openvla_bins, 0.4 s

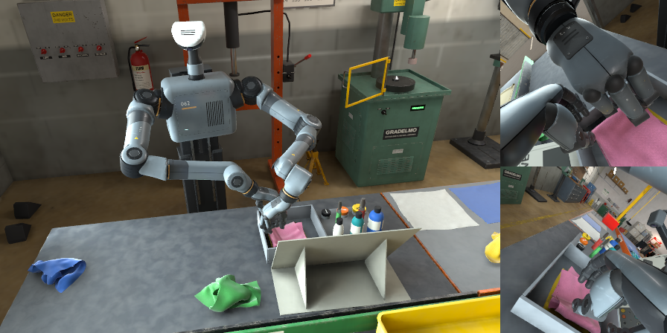R 80 174 1384, 17 85 50, 98 -21 3, 29, tips 17 24 123, 26 70 124, 6 69 124, -13 40 67. L 92 218 1308, 17 85 50, 98 -21 2, 29, tips 17 -24 124, 26 -69 125, 6 -69 125, -13 -40 67. Base. Camera 1782, -4 -87 -50

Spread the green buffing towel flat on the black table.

122 106 115 127 123 137 76 128 128 128 128 128 128 128 128 128 128 128 128 122 106 115 127 123 137 75 128 128 128 128 128 128 128 128 128 128 128 128 128 128 128
